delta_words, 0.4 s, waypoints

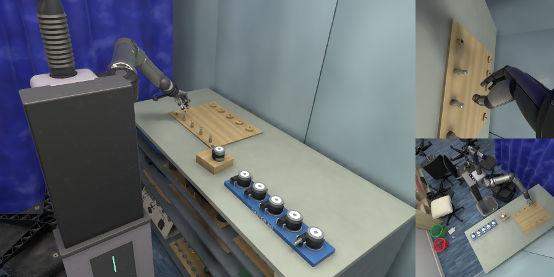R -85 664 1426, 48 86 -16, 31 0 95, 13, tips 13 21 104, 13 58 105, 6 37 62, -9 34 56. Base. Camera 763, 2 51 86, 100 -4 0

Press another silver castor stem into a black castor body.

R left 16 down 28 away 35 tipnear 1 ccw 7 tipright 4 open 1t500500500i500500500m500500500r500500500 B500500500
